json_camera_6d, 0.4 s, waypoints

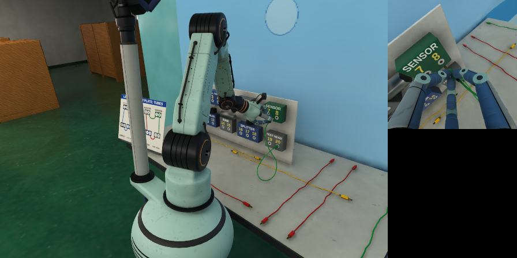R 349 -45 1183, 84 34 43, -19 92 -35, 6, tips 0 -12 146, 10 3 145, -10 3 145. Base. Camera 738, -7 -91 -41
{"arm": {"position": [0.349, -0.045, 1.183], "rotation": [0.508, -0.213, -0.835, -0.191, 0.917, -0.350], "gripper": 0.006, "thumb": [0.000, -0.012, 0.146], "index": [0.010, 0.003, 0.145], "middle": [-0.010, 0.003, 0.145]}, "base": [0.000, 0.000, 0.000]}

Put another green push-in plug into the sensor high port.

{"arm": {"position": [0.352, -0.047, 1.185], "rotation": [0.508, -0.218, -0.833, -0.221, 0.902, -0.371], "gripper": 0.000, "thumb": [0.000, -0.012, 0.146], "index": [0.000, 0.002, 0.141], "middle": [-0.001, 0.003, 0.141]}, "base": [0.000, 0.000, 0.000]}
